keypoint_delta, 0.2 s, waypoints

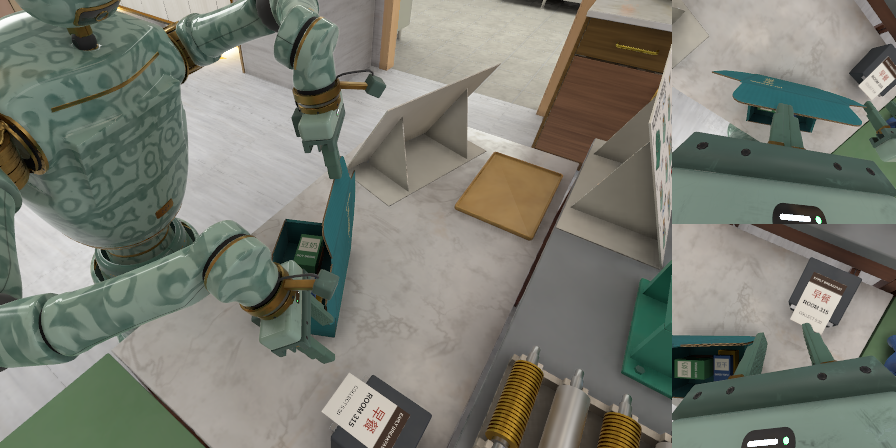R -16 520 283, 50 87 2, 5 0 -100, 50. L -2 402 527, 18 98 -4, -16 -1 -99, 0. Base. Camera 702, 0 71 70, 100 0 0

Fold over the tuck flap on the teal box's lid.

R502501499500501501500501501 L485525502497500502497500502 B500500500
